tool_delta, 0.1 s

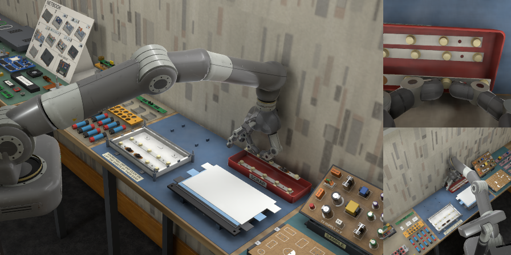R 250 844 1295, -1 100 1, -68 -1 74, 6, tips 0 -17 158, 30 104 171, 0 13 160, -30 104 172. Base. Camera 899, 2 50 86, 100 -3 0

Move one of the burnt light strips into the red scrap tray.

R499500504500500500494t500503498i500500500m500495498r500500500 B500500500
